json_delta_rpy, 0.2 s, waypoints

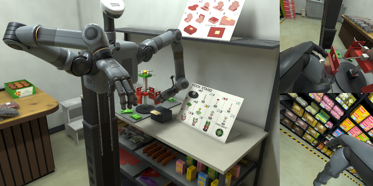R 525 -304 520, 0 0 -100, 100 0 0, 96, tips 17 -13 122, 29 106 123, 6 107 125, -18 107 121. L -6 450 145, -70 -1 -71, -11 99 10, 33, tips 16 -12 124, 26 -78 125, 6 -45 63, -14 -43 57. Base. Camera 1100 -736 806, -70 63 -35, 67 74 -1

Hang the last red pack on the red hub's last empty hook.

{"right": {"position": {"x": 0.0, "y": 0.6, "z": 0.2}}, "left": {"position": {"x": -0.5, "y": 0.8, "z": -0.1}, "rotation": {"roll": 0.1, "pitch": 0.1, "yaw": 0.0}, "grip": 0.18, "thumb": {"thumb_x": 1.8, "thumb_y": -10.4, "thumb_z": -0.5}, "index": {"index_x": -0.9, "index_y": 10.6, "index_z": -1.3}, "middle": {"middle_x": 0.0, "middle_y": 0.0, "middle_z": -0.1}, "ring": {"ring_x": 0.1, "ring_y": -0.1, "ring_z": 0.0}}, "base": {"forward": -0.2, "left": 0.0, "turn_left": 0.0}}
